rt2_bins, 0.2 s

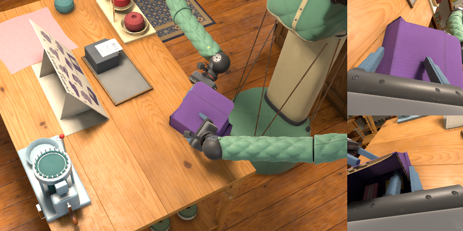R 678 -1 85, 90 18 -39, 16 -98 -8, 20. L 739 117 93, -28 -80 -53, -76 -16 63, 91. Base. Camera 1531 851 1641, -40 -43 -81, -79 61 6

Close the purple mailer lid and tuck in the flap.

0 124 126 131 126 128 129 209 128 128 128 128 128 128 45 128 128 128
